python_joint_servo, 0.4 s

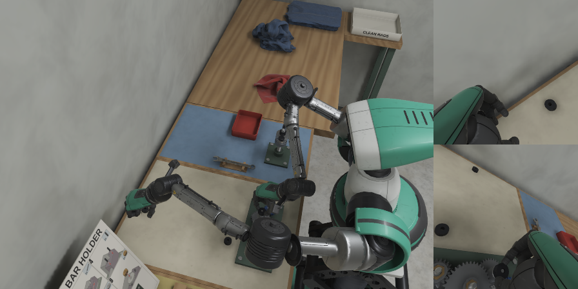R joints 123 7 -103 122 82 -97 139, 347 39 73, 0 0 -100, 89 -45 0, 10, tips 14 29 124, 15 64 126, 6 45 62, -10 43 56, -22 42 51. L joints 118 27 -120 63 92 -49 39, 717 186 103, 1 0 -100, -100 -1 -1, 22, tips 15 -21 124, 15 -73 125, 6 -43 74, -10 -41 65, -21 -39 59. Torso joints 225. Base. Camera 329 856 1142, 16 -70 -70, -96 -26 4
right.servo_j([2.144, 0.119, -1.803, 2.130, 1.423, -1.700, 2.433])
right.gripper.move(0.010)
right.move_thumb(0.014, 0.029, 0.124)
right.move_index(0.015, 0.064, 0.126)
right.move_middle(0.006, 0.045, 0.062)
right.move_ring(-0.010, 0.043, 0.056)
right.move_little(-0.022, 0.042, 0.051)
left.servo_j([2.062, 0.477, -2.099, 1.095, 1.612, -0.854, 0.685])
left.gripper.move(0.022)
left.move_thumb(0.015, -0.021, 0.124)
left.move_index(0.015, -0.073, 0.125)
left.move_middle(0.006, -0.043, 0.074)
left.move_ring(-0.010, -0.041, 0.065)
left.move_little(-0.021, -0.039, 0.059)
torso.move(0.225)
base.move(0.000, 0.000, 0.000)

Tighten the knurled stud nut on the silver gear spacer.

right.servo_j([2.057, -0.032, -1.781, 1.821, 1.738, -1.931, 2.945])
right.gripper.move(0.000)
right.move_thumb(0.018, 0.047, 0.118)
right.move_index(0.018, 0.045, 0.119)
right.move_little(-0.021, 0.041, 0.051)
left.servo_j([2.063, 0.478, -2.099, 1.098, 1.611, -0.854, 0.687])
left.move_index(0.015, -0.072, 0.125)
left.move_middle(0.006, -0.044, 0.074)
left.move_little(-0.022, -0.040, 0.059)
